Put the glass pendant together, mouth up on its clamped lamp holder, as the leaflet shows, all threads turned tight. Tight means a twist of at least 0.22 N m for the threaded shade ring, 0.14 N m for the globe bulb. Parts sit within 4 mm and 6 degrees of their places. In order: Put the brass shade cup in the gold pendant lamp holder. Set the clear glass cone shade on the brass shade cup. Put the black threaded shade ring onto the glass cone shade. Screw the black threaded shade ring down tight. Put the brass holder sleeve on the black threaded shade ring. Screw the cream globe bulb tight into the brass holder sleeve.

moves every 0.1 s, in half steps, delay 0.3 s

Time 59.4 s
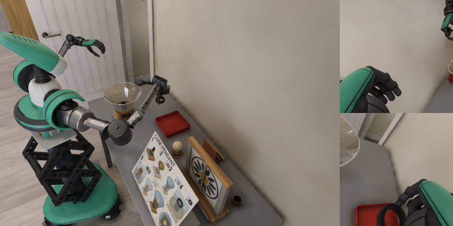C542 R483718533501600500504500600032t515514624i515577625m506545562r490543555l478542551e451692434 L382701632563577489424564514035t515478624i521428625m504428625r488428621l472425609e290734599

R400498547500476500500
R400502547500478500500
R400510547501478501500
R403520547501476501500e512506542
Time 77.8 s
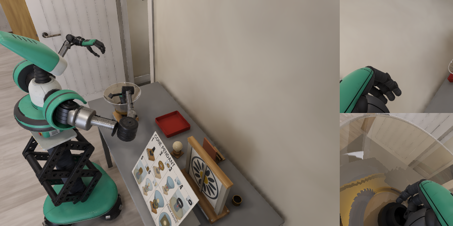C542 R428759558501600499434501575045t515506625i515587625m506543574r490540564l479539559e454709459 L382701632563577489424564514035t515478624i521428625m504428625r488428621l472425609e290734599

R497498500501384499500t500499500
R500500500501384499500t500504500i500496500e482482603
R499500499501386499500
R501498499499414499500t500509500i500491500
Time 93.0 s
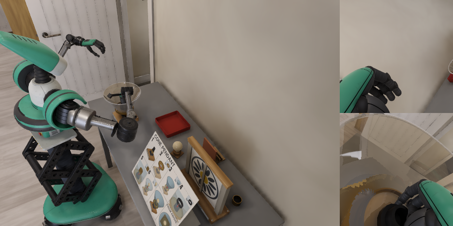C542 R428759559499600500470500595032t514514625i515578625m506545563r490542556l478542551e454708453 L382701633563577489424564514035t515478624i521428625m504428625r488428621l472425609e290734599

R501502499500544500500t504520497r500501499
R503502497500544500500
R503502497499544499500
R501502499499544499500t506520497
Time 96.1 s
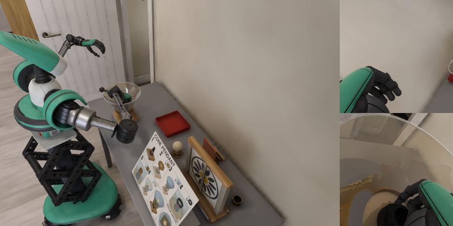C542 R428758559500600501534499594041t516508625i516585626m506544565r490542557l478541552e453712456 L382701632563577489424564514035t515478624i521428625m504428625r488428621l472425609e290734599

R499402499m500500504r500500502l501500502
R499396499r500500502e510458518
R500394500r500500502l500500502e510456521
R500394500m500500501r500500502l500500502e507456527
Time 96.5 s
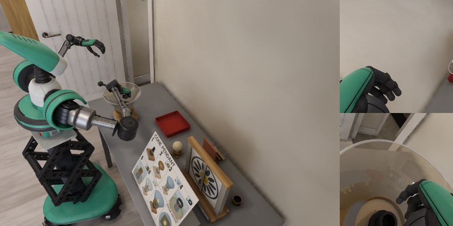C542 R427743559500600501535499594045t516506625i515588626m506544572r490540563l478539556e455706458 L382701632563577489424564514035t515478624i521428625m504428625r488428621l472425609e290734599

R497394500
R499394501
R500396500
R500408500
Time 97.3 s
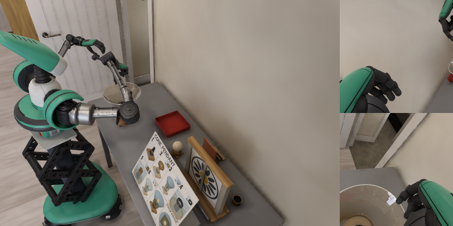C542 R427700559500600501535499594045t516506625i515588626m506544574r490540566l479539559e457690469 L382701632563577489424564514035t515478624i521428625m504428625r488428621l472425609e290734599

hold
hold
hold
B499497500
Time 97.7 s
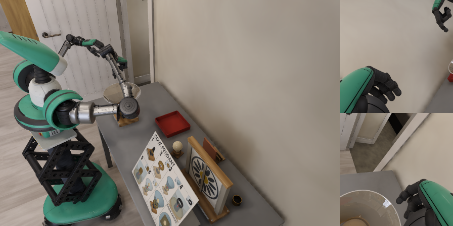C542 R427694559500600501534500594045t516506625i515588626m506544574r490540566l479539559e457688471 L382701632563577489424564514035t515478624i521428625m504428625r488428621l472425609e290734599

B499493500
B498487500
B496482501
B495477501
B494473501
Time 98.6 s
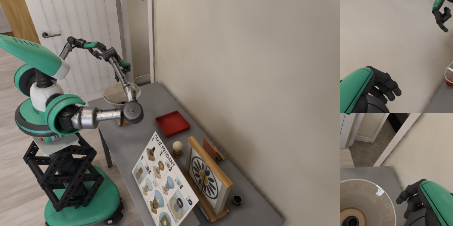C542 R435694548500600500534500594045t516506625i515588626m506544574r490540566l479539559e464688459 L389701621563577489425564514035t515478624i521428625m504428625r488428621l472425609e297734587

B490452501
B489449502
B489446502
B489443502
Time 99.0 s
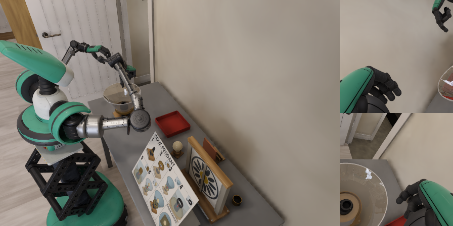C542 R445694532500600500533500594045t516506625i515588626m506544574r490540566l479539559e475688444 L399701605563577489424564513035t515478624i521428625m504428625r488428621l472425609e307734571

B488442502
B488440502
B488439502
B488439503
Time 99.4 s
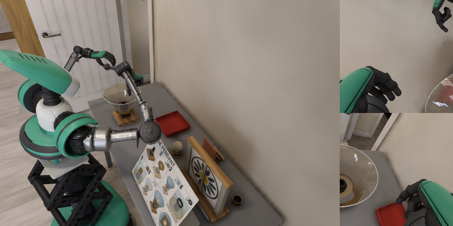C542 R458694513500600500533500595045t516506625i515588626m506544574r490540566l479539559e488688425 L412701586563577489424564513035t515478624i521428625m504428625r488428621l472425609e320734551

B487439503
B488439502
B488440502
B488442502
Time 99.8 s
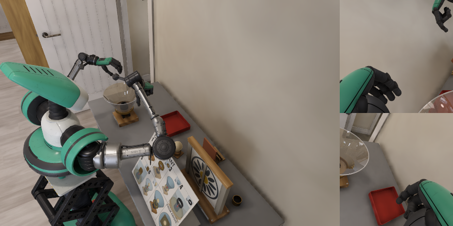C542 R472694492500600501532499595045t516506625i515588626m506544574r490540566l479539559e503688404 L425701564563577490424564512035t515478624i521428625m504428625r488428621l472425609e334734529

B488443502
B489445502
B490448502
B490452502
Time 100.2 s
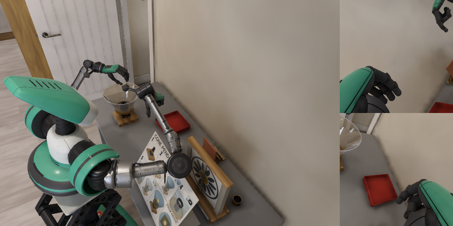C542 R486694471500600501531499595045t515506625i515588626m506544574r490540566l479539559e518688383 L439701543563577490424564512035t515478624i521428625m504428625r488428621l472425609e348734508

B491455501
B492458501
B492462501
B493467502
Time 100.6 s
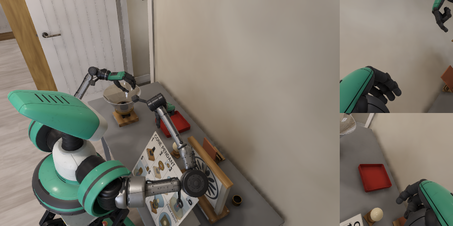C542 R498694454500600501531499595045t516506625i515588626m506544574r490540566l479539559e530688366 L450701526563577491424564511035t515478624i521428625m504428625r488428621l472425609e359734490

B494472501
B495476501
B496481501
B498487501
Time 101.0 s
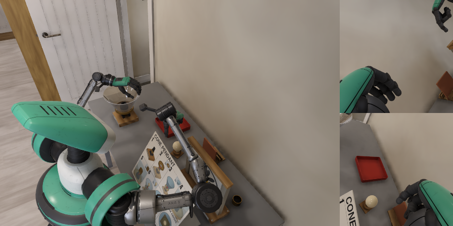C542 R507694441500600501531499595045t515506625i515588626m506544574r490540566l479539559e538688355 L459701513563577491424564511035t515478624i521428625m504428625r488428621l472425609e367734478

B499492500
hold
hold
hold
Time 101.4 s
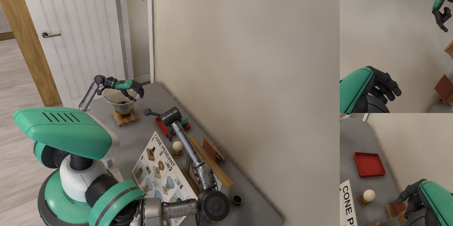C542 R510694437500600501530499595045t515506625i515588626m506544574r490540566l479539559e542688350 L462701509563577491424564511035t515478624i521428625m504428625r488428621l472425609e371734473

hold
hold
R503500497t499499500i500501500
R511504495500498500500t499500500i500499500
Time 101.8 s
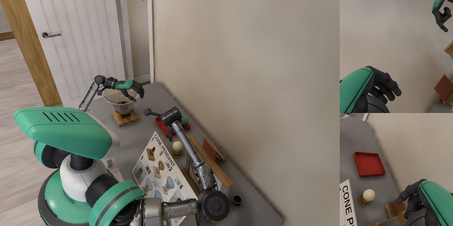C542 R509694438500600500530500595045t516506625i515588626m506544574r490540566l479539559e542688350 L461701509563577491424564511035t515478624i521428625m504428625r488428621l472425609e371734472

R524508491501494499500t500507500i501493500m500500499r500500499l500500499
R546512482500488497500t500500499i501500500m500499500r499500500l500500501
R567514472500484497500t500508500i500493500m500500499r500500499l501500500
R587516464502480496500t500498500i500502500m500500501r500500501l501500501
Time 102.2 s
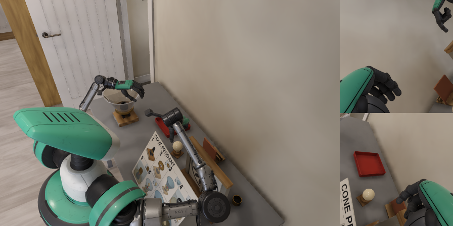C542 R512695437500600501529499596043t515507625i515586626m506544574r490540566l479539559e542689347 L461701509563577491424564511035t515478624i521428625m504428625r488428621l472425609e371734472

R599514459502478496500
R605506456500476494500i500504500
R605500456500476494500
R605496459500476494500
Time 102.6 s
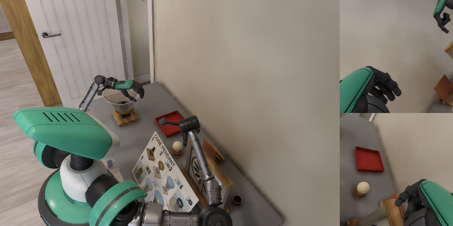C542 R529698430503600501515498599040t515509625i515585626m506544575r490540566l479539560e542693334 L462701509563577491424564511035t515478624i521428625m504428625r488428621l472425609e371734472

R605494459500476494500e494496470
R606492458502476493500
R605492456502476493500
R605498456500476494500
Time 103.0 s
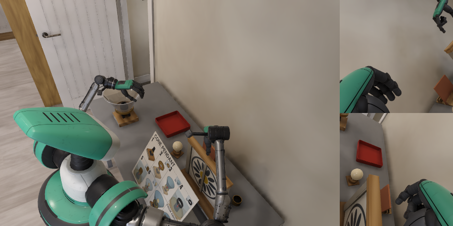C542 R552698421506600502498498600043t515507625i515586626m506544575r490540566l479539560e541694325 L461701509563577491424564511035t515478624i521428625m504428625r488428621l472425609e371734472

R605506459500476494500
R596522462500476494500
R584542467500478494500
R566566474502478493500
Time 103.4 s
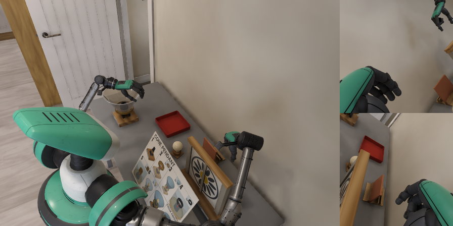C542 R574698412508600504480497598043t515507625i515586626m506544575r490540566l479539560e541693326 L461701509563577491424564511035t515478624i521428625m504428625r488428621l472425609e371734472

R549586482502478493500
R532600487500478494500
R519608493500476494500e496526493
R507612499500476494500
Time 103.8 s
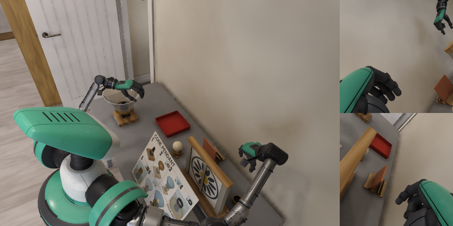C542 R589711407511599507464498593043t515507625i515586626m506544575r490540566l479539560e541697328 L461701509563577491424564511035t515478624i521428625m504428625r488428621l472425609e371734472

R501612499500478494500
R500612500500480494500
R500612500500484494500
R500612500500490497500
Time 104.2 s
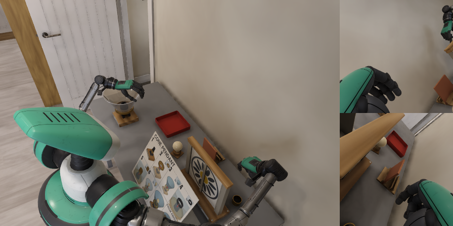C542 R591734406513599509449499586043t515507625i515586626m506544575r490540566l479539560e540703328 L461701509563577491424564511035t515478624i521428625m504428625r488428621l472425609e371734472

R500612500
R500602500
R500586500
R500560500e496514507
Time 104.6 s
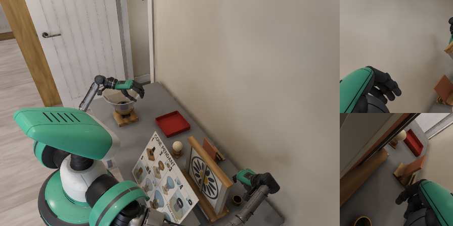C542 R591758406514599510442500581043t515507625i515586626m506544575r490540566l479539560e539711329 L461701509563577491424564511035t515478624i521428625m504428625r488428621l472425609e371734472

R500538500
R500516500
hold
hold
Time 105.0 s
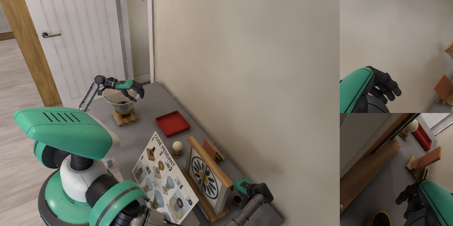C542 R591773406514599510442500581043t515507625i515586626m506544575r490540566l479539560e538715331 L461701509563577491424564511035t515478624i521428625m504428625r488428621l472425609e371734472

hold
R501504499
R503508497500502500500
R503518497
R501524499
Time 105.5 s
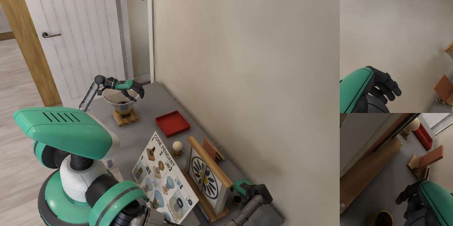C542 R591773406514599510442500581043t515507625i515586626m506544575r490540566l479539560e538715331 L461701509563577491424564511035t515478624i521428625m504428625r488428621l472425609e371734472

R500530500
R500528500
R500522500
R500514500
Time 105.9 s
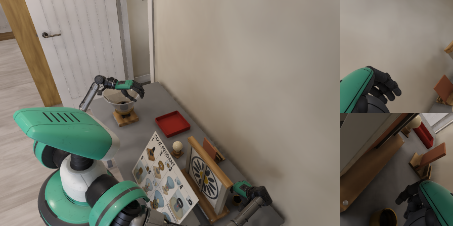C542 R591777406514599510442500582043t515507625i515586626m506544575r490540566l479539560e537717332 L461701509563577491424564511035t515478624i521428625m504428625r488428621l472425609e371734472

R500508500
hold
hold
hold
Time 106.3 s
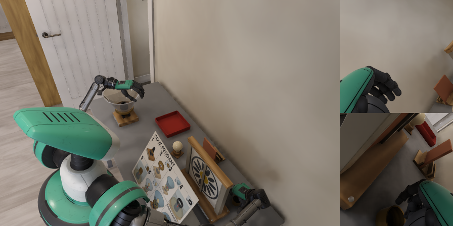C542 R591782406514599510442500582043t515507625i515586626m506544575r490540566l479539560e537718333 L461701509563577491424564511035t515478624i521428625m504428625r488428621l472425609e371734472

Rt500505500i500496500
Rt500511500i500490500
Rt500511500i500490500
Rt500510500i500489500
Rt500508500i500494500
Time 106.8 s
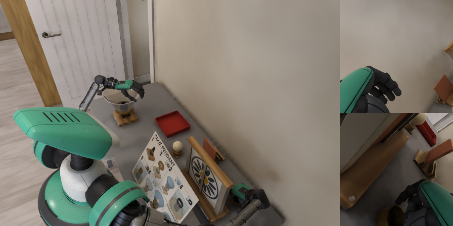C542 R591782406514599510442500582036t515512625i515582626m506544575r490540566l479539560e537718334 L461701509563577491424564511035t515478624i521428625m504428625r488428621l472425609e371734472

Rt500500499i500496499m500500499
Rt501506499i501490498m500500497r500500498l500500498
Rt501513497i501484496r500500497l500500497
R499492501t501517497i501484497m500500497r500500497
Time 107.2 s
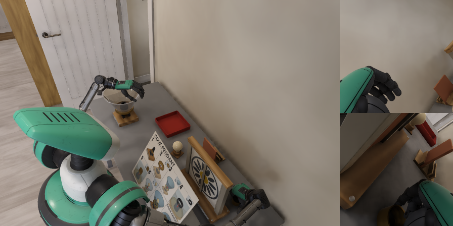C542 R591782406514599510442500582026t515518625i515575626m506544575r490540566l479539560e537718333 L461701509563577491424564511035t515478624i521428625m504428625r488428621l472425609e371734472

R499482501t501519496i502483496m500500497r500500497l501500497
R500462500m500500497r500500497
R499442499m500500497r500500497l501501498
R499418499i502482496m500500497r500500497l500500498
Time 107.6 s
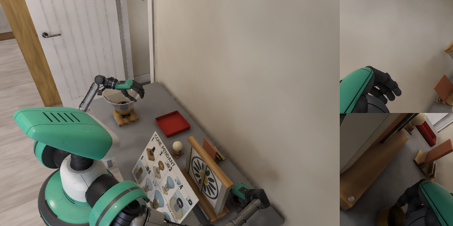C542 R591781406514599510442500582025t515518624i515573625m506544570r490540563l479539556e537718333 L462701509563577491424564511035t515478624i521428625m504428625r488428621l472425609e371734472

R499402499
R497394500m500500497r500501497l500500498e509462483
R496392501e509462489
R491392505m500500497l500501499e507464493
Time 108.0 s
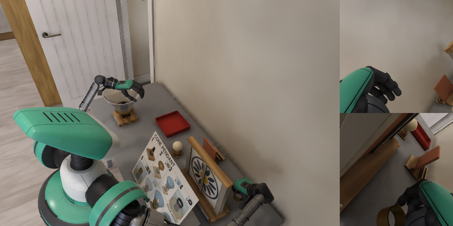C542 R591762406514598510443500582025t515519624i515573625m506544567r490540559l479539553e538713329 L462701509563577491424564511035t515478624i521428625m504428625r488428621l472425609e371734472

R484392509
R476396515500498500500m500501498r499501499l500501499
R470398517
R464400520
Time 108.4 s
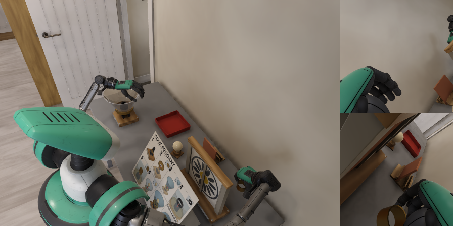C542 R590742407514598510443500582025t515519624i515573625m506544563r490541557l479540552e540705327 L462701509563577491424564511035t515478624i521428625m504428625r488428621l472425609e371734472

R458402526r500501499l500501499
R452406528
R450410531
R445414532e506472524
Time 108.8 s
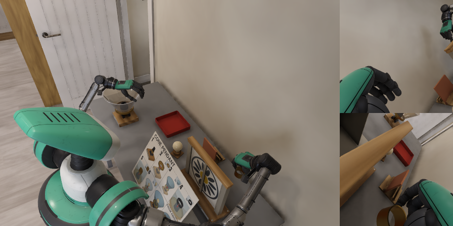C542 R583721411515598510442500582025t515519624i515573625m506545562r490542556l478541551e541700329 L462701509563577491424564511035t515478624i521428625m504428625r488428621l472425609e371734473

R442416535e505470526
R442422535e503472527
R448434532
R460450524
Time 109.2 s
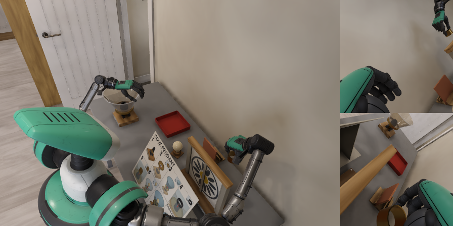C542 R571703418515598510442500582025t515519624i515573625m506545562r490542556l478542551e542695334 L462701509563577491424564511035t515478624i521428625m504428625r488428621l472425609e371734472

R474466516
R486482508
hold
hold
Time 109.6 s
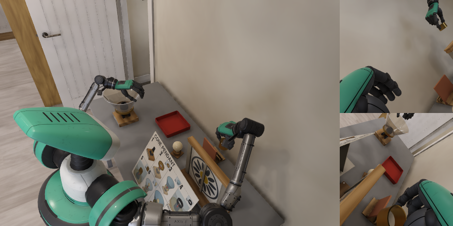C542 R563691423515598510442501582025t515519624i515573625m506545562r490542556l478542551e543691339 L461701509563577491424564511035t515478624i521428625m504428625r488428621l472425609e371734472

hold
B500502500
B501506500
B502512500
B502518500
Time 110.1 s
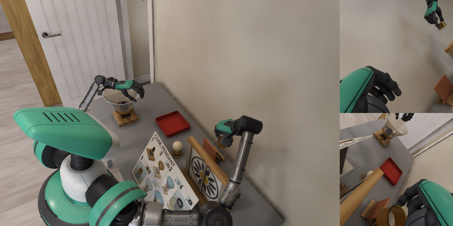C542 R562691424515598510442500582025t515519624i515573625m506545562r490542556l478542551e543691340 L461701509563577491424564511035t515478624i521428625m504428625r488428621l472425609e371734473

B503525499
Rt499517497r500501500 B504531499
B505537499
B505542499
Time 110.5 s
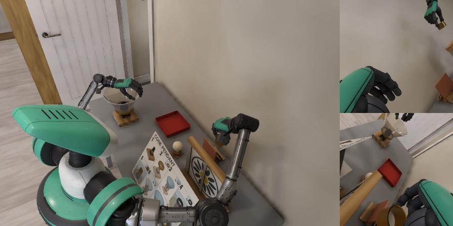C542 R557691430515598510443500582025t515519624i515573625m506545562r490542556l478542551e538691345 L456701515563577491424564511035t515478624i521428625m504428625r488428621l472425609e366734478

B506548499
Rt502518496 B507552499
B507556499
R497498503 B508560499
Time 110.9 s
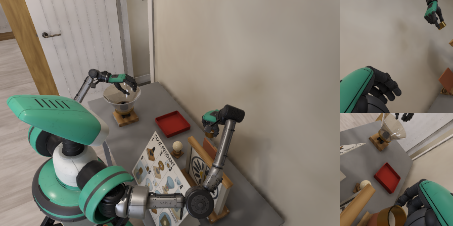C542 R547691442515598510443500582026t513518624i515573625m506545562r490543556l478542551e527691358 L447701528563577491424564511035t515478624i521428625m504428625r488428621l472425609e355734492

B508564499
B509566498
B509568498
B509570499
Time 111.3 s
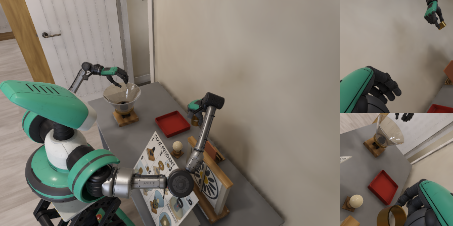C542 R529691464515598510443500582025t514519624i515573625m506545562r490543556l478542551e511691377 L429701550563577491424564512035t515478624i521428625m504428625r488428621l472425609e340734512

B509571499
B509571498
B509570498
B509570499
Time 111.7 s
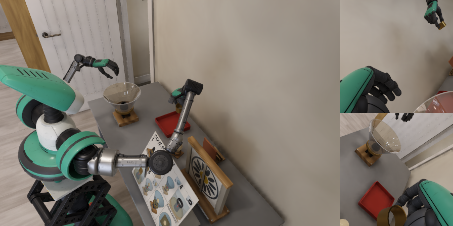C542 R510691487515598510443500582025t514519624i515573625m506545562r490543556l478542551e492691400 L411701573563577490424564512035t515478624i521428625m504428625r488428621l472425609e322734535

B509568499
B508566499
B508563499
B508561499
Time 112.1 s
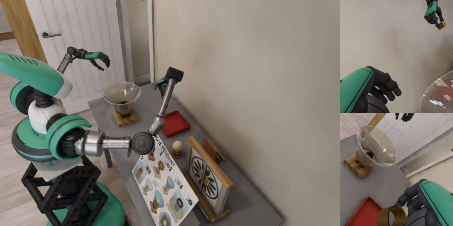C542 R494691507515598510444500583025t514519624i515573625m506545562r490543556l478542551e474691423 L395701593563577490424564512035t515478624i521428625m504428625r488428621l472425609e304734558

B508557498
B507553498
B506548499
B505542500
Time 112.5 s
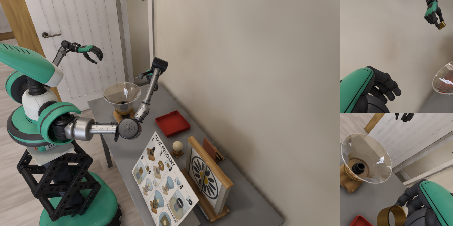C542 R478691527515598510444500583025t514519624i515573625m506545562r490543556l478542551e457691443 L379701614563577490424564512035t515478624i521428625m504428625r488428621l472425609e288734579

B505537499
B504531499
B503526499
Rt502517497 B502519500
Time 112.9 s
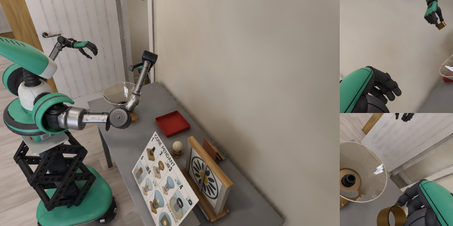C542 R467690541515598510444501583025t514519624i515573625m506545562r490543556l478542551e446691457 L368701628563577489424564513035t515478624i521428625m504428625r488428621l472425609e277734594

B502513500
hold
hold
hold
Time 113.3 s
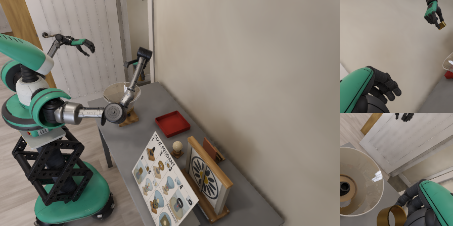C542 R461690548515598510444501583025t515518624i515573625m506545562r490543556l478542551e440691464 L363701635563577489424564513035t515478624i521428625m504428625r488428621l472425609e272734601

hold
hold
hold
hold
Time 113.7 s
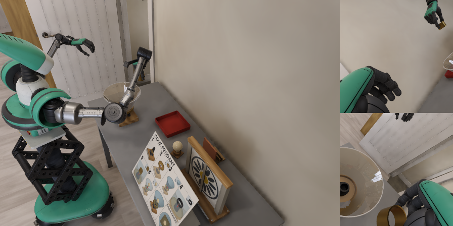C542 R462691547515598510444500583026t515518624i515573625m506545562r490543556l478542551e440691464 L363701635563577490424564513035t515478624i521428625m504428625r488428621l472425609e272734601

hold
hold
R494508500500502500500
R484518504500504500500
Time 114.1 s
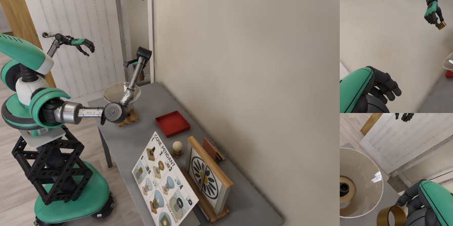C542 R461691548515598510444500583026t515518624i515573625m506545562r490543556l478542551e440691464 L363701635563577489424564513035t515478624i521428625m504428625r488428621l472425609e271734601

R473534510500508500500
R463550514500510500500
R452568517500514500500
R445580518500516500500
